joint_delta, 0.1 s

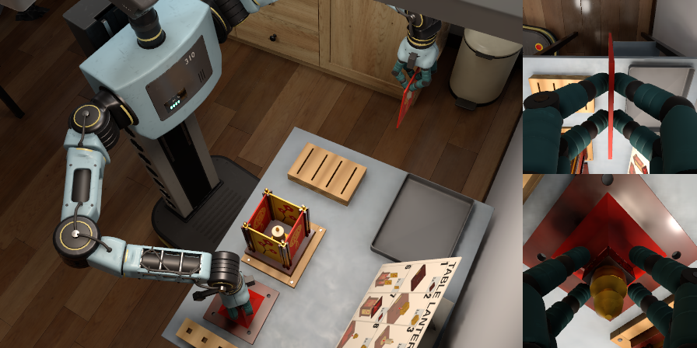R joints 86 55 -103 91 87 -74 -109, 501 -293 52, 0 0 -100, -83 56 0, 31, tips 18 -24 131, 19 23 131, -19 24 131, -19 -24 131. L joints 125 39 -122 62 -63 95 25, 565 332 318, 0 0 -100, 99 16 0, 0, tips 19 7 130, 19 -6 130, -19 -6 130, -19 7 130. Torso joints 671. Base. Camera 889 -453 1317, -39 32 -86, 77 63 -11

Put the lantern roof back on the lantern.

R500500500500500500500492t500505500i500494500m500495500r500505500 Lt500482491i500530478m500530478r500469479 B500500500
